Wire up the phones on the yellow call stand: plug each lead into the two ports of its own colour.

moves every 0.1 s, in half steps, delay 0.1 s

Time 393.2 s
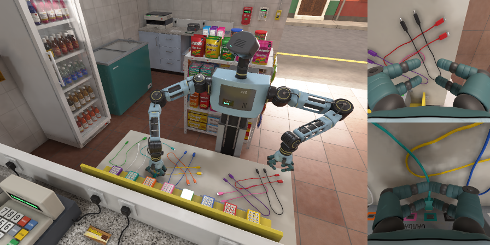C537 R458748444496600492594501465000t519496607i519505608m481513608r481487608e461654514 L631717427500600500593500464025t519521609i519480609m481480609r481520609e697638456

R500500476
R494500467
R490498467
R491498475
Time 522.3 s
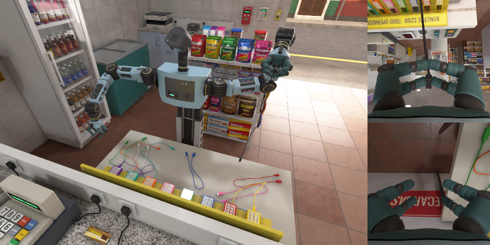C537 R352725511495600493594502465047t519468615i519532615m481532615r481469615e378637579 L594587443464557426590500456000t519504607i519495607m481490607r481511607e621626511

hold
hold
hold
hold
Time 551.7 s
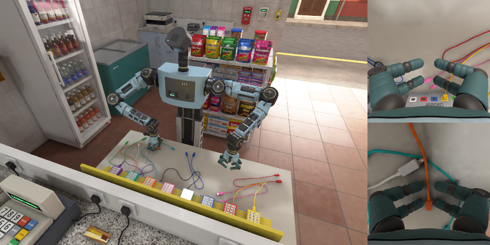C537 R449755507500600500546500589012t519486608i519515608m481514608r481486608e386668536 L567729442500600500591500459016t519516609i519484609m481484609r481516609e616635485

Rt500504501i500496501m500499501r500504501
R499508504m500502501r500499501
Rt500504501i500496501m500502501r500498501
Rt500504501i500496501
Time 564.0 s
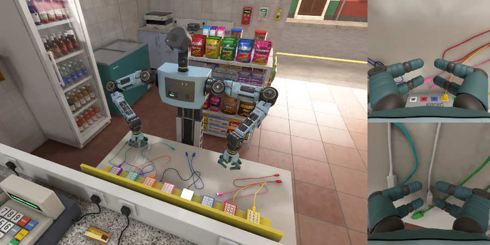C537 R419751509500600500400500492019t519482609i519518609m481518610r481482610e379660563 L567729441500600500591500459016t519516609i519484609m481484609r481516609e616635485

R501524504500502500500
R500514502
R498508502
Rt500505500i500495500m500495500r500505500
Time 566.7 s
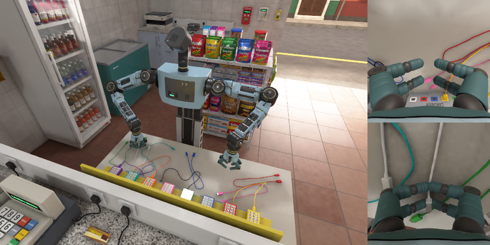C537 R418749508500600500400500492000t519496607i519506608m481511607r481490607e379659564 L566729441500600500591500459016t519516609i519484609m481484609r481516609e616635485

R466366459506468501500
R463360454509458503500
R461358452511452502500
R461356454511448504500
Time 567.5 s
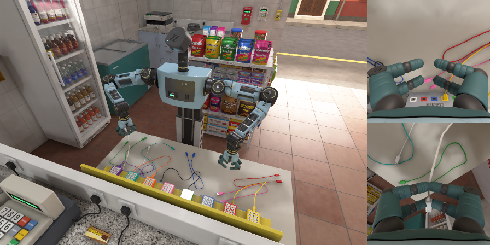C537 R407703495494599508418500443000t519496607i519506608m481511607r481490607e375648558 L566729441500600500591500459016t519516609i519484609m481484609r481516609e616635485

R485344482515426514500
R492346487515424518500e495456440
R497352492514422520500e496420444
R499358496512424522500e501386459 Le500502502
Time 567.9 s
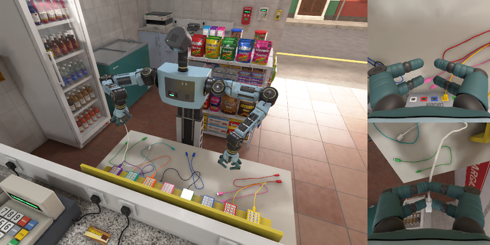C537 R404679492482598510448499414000t519496607i519506608m481511607r481490607e375641550 L566729441500600500591500459016t519516609i519484609m481484609r481516609e616635485

R500358500511422525500e507368481
R500354502509418529500e515364495
R501348504506412531500e519374517
R499344508502406532500e523394535
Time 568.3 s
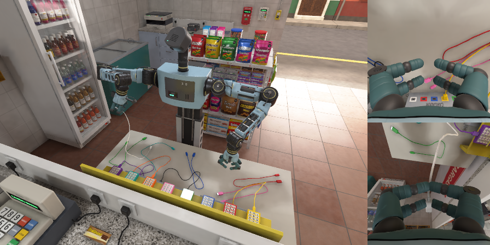C537 R404656491464593502492499400000t519496607i519506608m481511607r481490607e376620548 L567729441500600500591500459016t519516609i519484609m481484609r481516609e616635485

R500342512496402531500e520422553
R499344516492398532500e513456563
R499344518485394531500e506486568
R497344519481390530500e500508569
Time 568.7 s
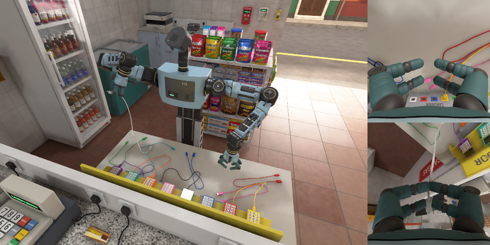C537 R404630492455586475547499412000t519496607i519506608m481511607r481490607e379610557 L567729442500600500591500459016t519516609i519484609m481484609r481516609e616635485

R495342515474388527500e498524567
R494342509470384524500e495534562
R492342501465382521500e496534547
R491342494460378515500e498526533
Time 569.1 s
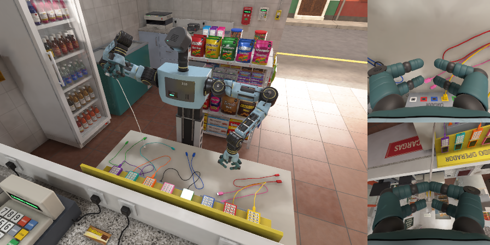C537 R404605493473574439591499459000t519496607i519506608m481511607r481490607e379614567 L567729442500600500591500459016t519516609i519484609m481484609r481516609e616635485

R490356490461388509500
R492376487464404502500
R494412489473432499500
R497444492481458497500
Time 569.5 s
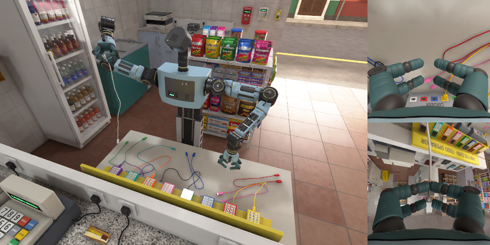C537 R404584490512561422599499515000t519496607i519506608m481511607r481490607e378615568 L566729442500600500591500459016t519516609i519484609m481484609r481516609e616635485

R499472496489480498500
hold
R500494502
hold
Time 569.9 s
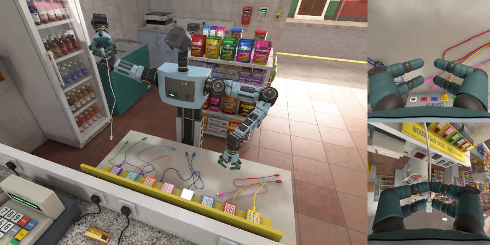C537 R404580489520557420597500524000t519496607i519506608m481511607r481490607e378615567 L566729442500600500591500459016t519516609i519484609m481484609r481516609e616635485

R498500502500500500500
R500500502
R500500502
hold
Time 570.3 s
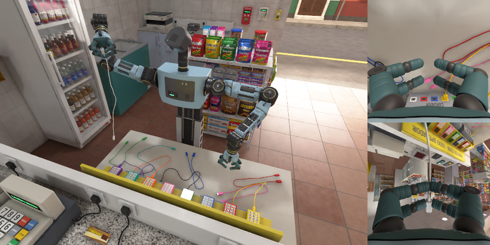C537 R403580489520557420597500524000t519496607i519506608m481511607r481490607e378615567 L566729441500600500591500459016t519516609i519484609m481484609r481516609e616635485

hold
hold
hold
hold
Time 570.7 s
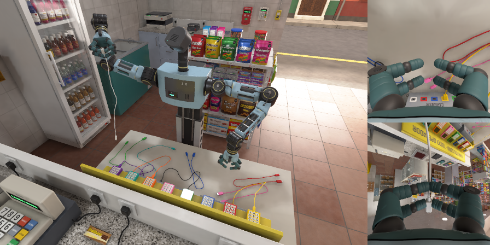C537 R403580489520557420597500524000t519496607i519506608m481511607r481490607e378615567 L566729442500600500591500459016t519516609i519484609m481484609r481516609e616635485

hold
hold
hold
hold
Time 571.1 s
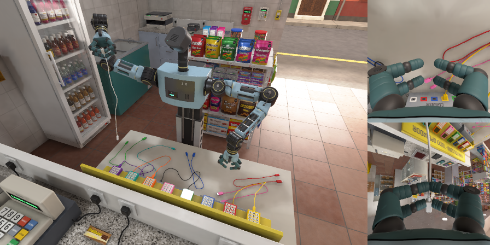C537 R403580489520557420597499524000t519496607i519506608m481511607r481490607e378615567 L566729441500600500591500459016t519516609i519484609m481484609r481516609e616635485

hold
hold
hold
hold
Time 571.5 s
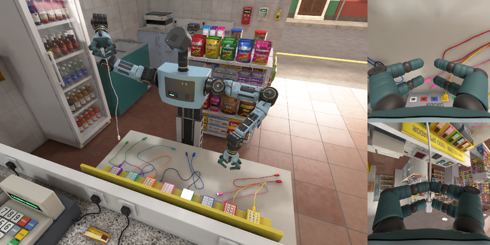C537 R403580489520557420597499524000t519496607i519506608m481511607r481490607e378615567 L566729441500600500591500459016t519516609i519484609m481484609r481516609e616635485

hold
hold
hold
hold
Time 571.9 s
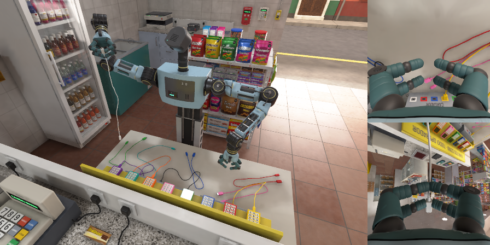C537 R403580489520557420597499524000t519496607i519506608m481511607r481490607e378615567 L566729442500600500591500459016t519516609i519484609m481484609r481516609e616635485

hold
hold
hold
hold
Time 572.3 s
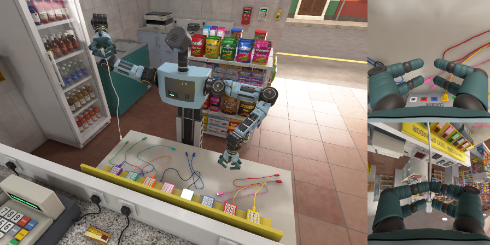C537 R403580489520557420597499524000t519496607i519506608m481511607r481490607e378615567 L566729441500600500591500459016t519516609i519484609m481484609r481516609e616635485

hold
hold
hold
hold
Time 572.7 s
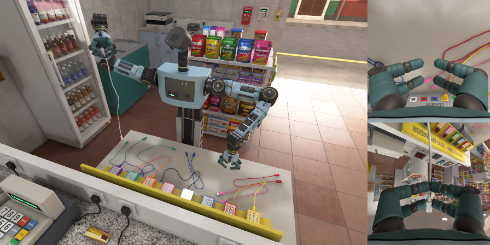C537 R403580489520557420597499524000t519496607i519506608m481511607r481490607e378615567 L566729441500600500591500459016t519516609i519484609m481484609r481516609e616635485

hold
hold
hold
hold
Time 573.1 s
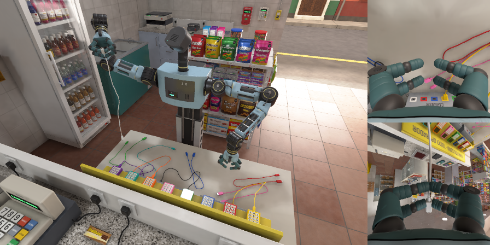C537 R403580489520557420597499524000t519496607i519506608m481511607r481490607e378615567 L566729441500600500591500459016t519516609i519484609m481484609r481516609e616635485

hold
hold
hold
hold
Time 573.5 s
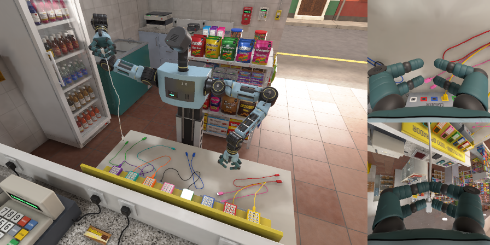C537 R403580489520557420597499524000t519496607i519506608m481511607r481490607e378615567 L566729441500600500591500459016t519516609i519484609m481484609r481516609e616635485

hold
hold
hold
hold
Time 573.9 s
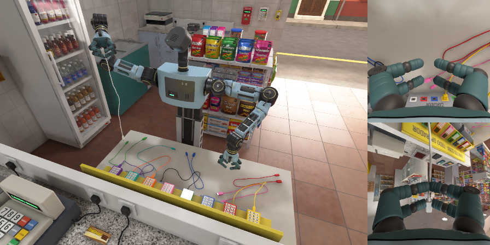C537 R403580489520557420597499524000t519496607i519506608m481511607r481490607e378615567 L566729441500600500591500459016t519516609i519484609m481484609r481516609e616635485

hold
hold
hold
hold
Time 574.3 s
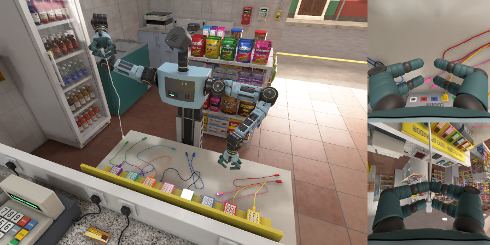C537 R403580489520557420597499524000t519496607i519506608m481511607r481490607e378615567 L566729441500600500591500459016t519516609i519484609m481484609r481516609e616635485

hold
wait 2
R504508513500494500500
R509516525500490500500
R510524533500486500500
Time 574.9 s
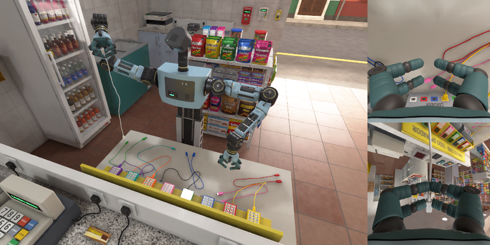C537 R404581490521557421597500525000t519496607i519506608m481511607r481490607e378616568 L566729441500600500591500459016t519516609i519484609m481484609r481516609e616635485

R513528536500486500500
R513528536500484500500
R513528536500484500500
R512526534500484500500
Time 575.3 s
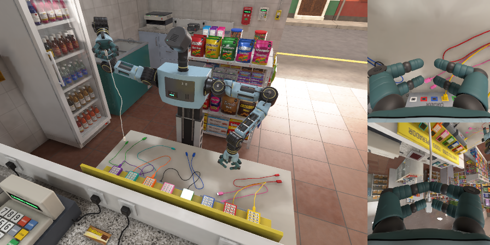C537 R406585495527557422595500532000t519496607i519506608m481511607r481490607e378622572 L566729442500600500591500459016t519516609i519484609m481484609r481516609e616635485

R512528534500484500500
R513528536500484500500
R513528536500484500500
R513528536500484502500
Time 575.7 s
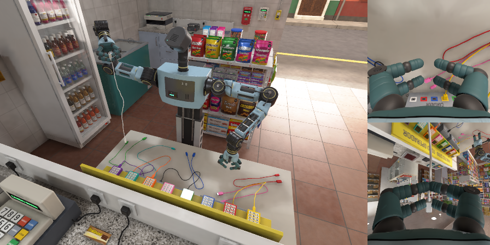C537 R408590500534557425591500541000t519496607i519506608m481511607r481490607e378627576 L566729441500600500591500459016t519516609i519484609m481484609r481516609e616635485

R513528536500484500500
R513528536500486500500
R512526534500486500500
R509518525
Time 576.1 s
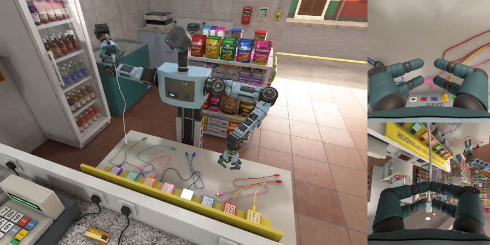C537 R409594505539557427588500547000t519496607i519506608m481511607r481490607e379631579 L566729441500600500591500459016t519516609i519484609m481484609r481516609e616635485

R505508515
hold
R503500504502498500500
hold
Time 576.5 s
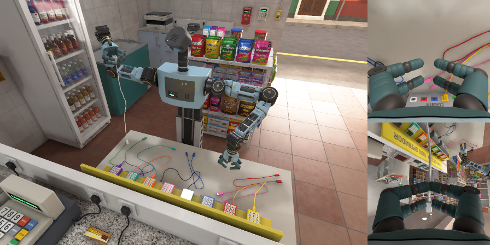C537 R411597508542557429586500551000t519496607i519506608m481511607r481490607e379633581 L566729442500600500591500459016t519516609i519484609m481484609r481516609e616635485

hold
hold
hold
hold
